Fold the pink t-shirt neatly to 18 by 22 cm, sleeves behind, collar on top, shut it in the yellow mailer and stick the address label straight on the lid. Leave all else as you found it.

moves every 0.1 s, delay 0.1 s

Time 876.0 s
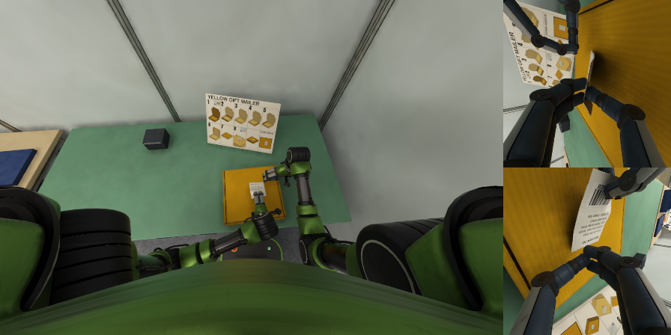C562 R517695333427569493432427494000t500496644i512504646m488505646e553656251 L507694310490548587505588453000t500506643i512493646m488493646e431655238 E500562

R483503496500499499500 L501508495499500499500
R486502497 L500506496
R491501498 L500505498
R494501498
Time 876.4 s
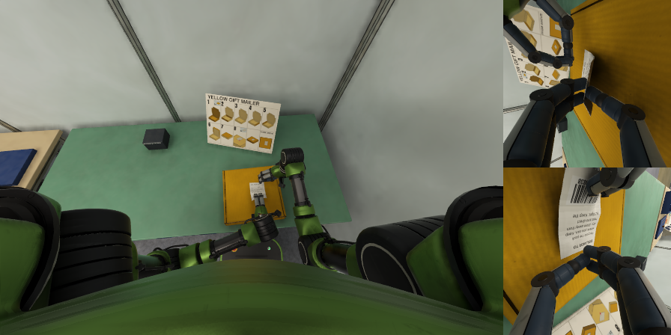C562 R512697332428569493431428493000t500496644i512504646m488505646e553656251 L507697309491548587505588452000t500506643i512493646m488493646e431655238 E500562

hold
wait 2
R500499499
L500499499500498500500
L500499500500497500500
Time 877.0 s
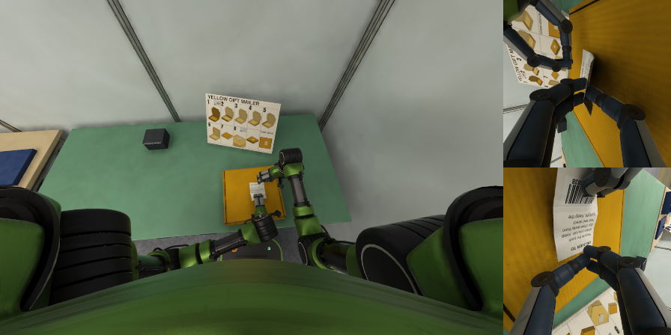C562 R511697332428569493431428493000t500496644i512504646m488505646e553656251 L507698309491549587505587452000t500506643i512493646m488493646e431655238 E500562

L500499500500496500500
L501499500500496500500
L501499500500495500500
L501500500500496500500
